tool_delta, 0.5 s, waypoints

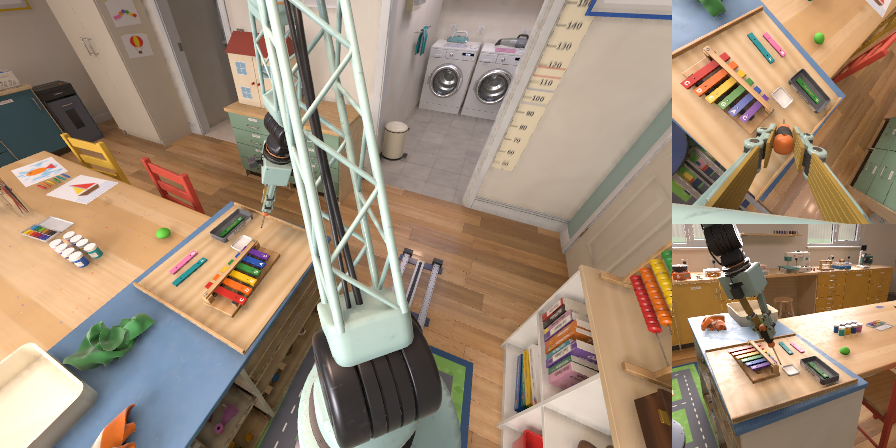R -256 634 773, -33 93 17, -16 -23 96, 31. Camera 1648, 0 69 72, 100 0 0

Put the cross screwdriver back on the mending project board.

R419500518480540549470
